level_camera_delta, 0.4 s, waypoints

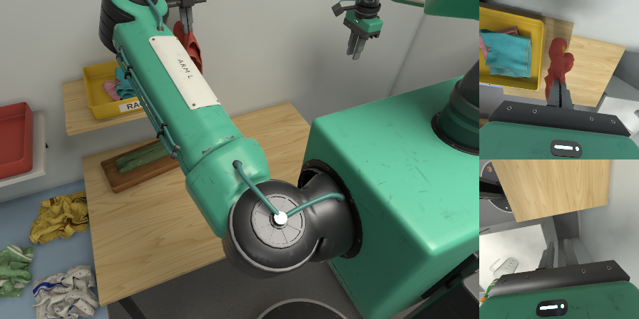R 361 511 912, 0 100 1, -38 -1 92, 21. L -147 423 887, 0 100 0, 92 0 39, 2. Base. Camera 921, 0 74 67, 100 -1 0

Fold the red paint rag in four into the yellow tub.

R500500500 L498501500500500500498 B500500500
